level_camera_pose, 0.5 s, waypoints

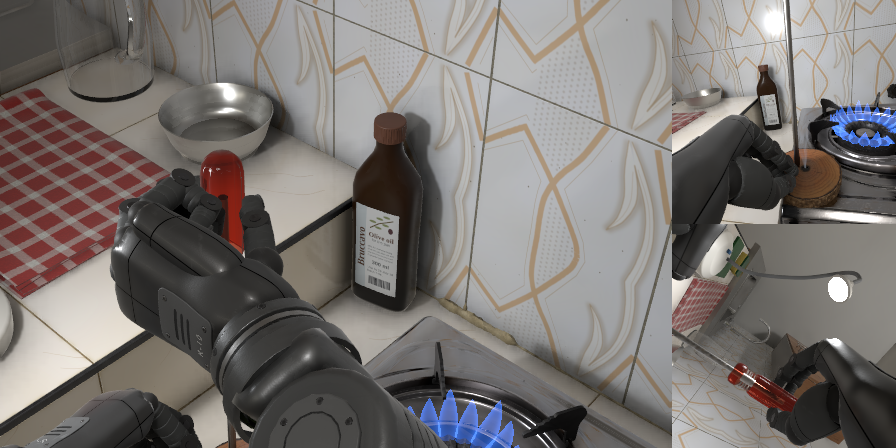R -69 342 459, 14 2 99, -99 -3 14, 17, tips 16 30 124, 23 63 125, 6 63 125, -10 43 56, -22 41 51. L -103 595 455, 63 76 14, -26 38 -89, 0, tips 14 -42 123, 22 -51 126, 4 -50 125, -13 -51 122, -28 -53 109. Base. Camera 626, 0 61 79, 100 0 0
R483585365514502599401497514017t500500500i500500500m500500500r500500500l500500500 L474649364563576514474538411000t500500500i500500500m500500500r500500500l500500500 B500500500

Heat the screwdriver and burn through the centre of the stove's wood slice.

R485587364514503599401497514002t501525491i498487496m499488494 L474650364563577513474537411000t500498499i499502500
